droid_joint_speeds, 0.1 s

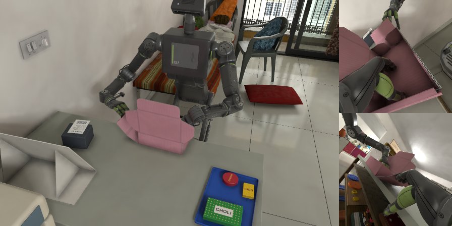R joints -9 37 5 96 123 -58 -89, 413 -236 803, 41 64 -65, 34 55 76, 94, tips 15 -8 124, 21 101 126, 4 100 126, -12 102 122, -27 99 105. L joints 48 22 -42 78 75 -81 -54, 510 71 797, 1 -1 -100, -3 100 -2, 78, tips 15 1 124, 21 -91 126, 4 -93 125, -13 -93 121, -28 -95 107. Torso joints 367. Base. Camera 1591 382 1703, -80 -25 -55, -31 95 3

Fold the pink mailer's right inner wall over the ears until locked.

[0.83, 0.28, -0.52, -0.11, -0.18, -0.27, 0.57, 0.19, 0.001, 0.087, 0.012, 0.001, -0.049, 0.025, 0.000, -0.025, 0.001, 0.000, -0.016, 0.000, -0.005, -0.013, 0.011, 0.00, 0.00, 0.00, 0.00, 0.00, 0.00, 0.00, 0.35, 0.000, 0.000, 0.000, 0.000, 0.000, 0.000, 0.000, 0.000, 0.000, 0.000, 0.000, 0.000, 0.000, 0.000, 0.000, 0.000, 0.000, 0.000, 0.00]
